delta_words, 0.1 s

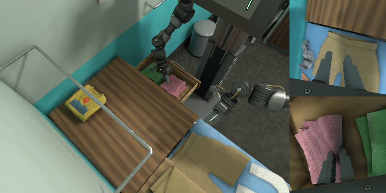R 131 1182 734, 27 86 -44, -64 50 58, 9. L 281 883 331, -54 76 -37, 52 64 56, 22. Base. Camera 1882, -2 89 46, 100 2 0

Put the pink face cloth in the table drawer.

R left 1 down 1 away 1 close 4 L right 0 tipaway 0 B500500500
